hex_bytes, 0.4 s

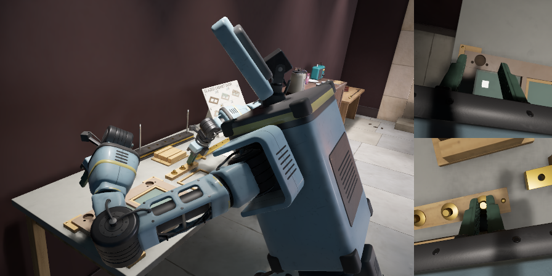R -26 671 1404, -36 90 25, 56 0 83, 12. L -323 526 916, -49 80 34, 58 0 82, 50. Base. Camera 707, 3 37 93, 100 -8 0

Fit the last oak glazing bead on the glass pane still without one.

88A80B6FA8048027F3FFF7C792E8067707F78D42DA800800800
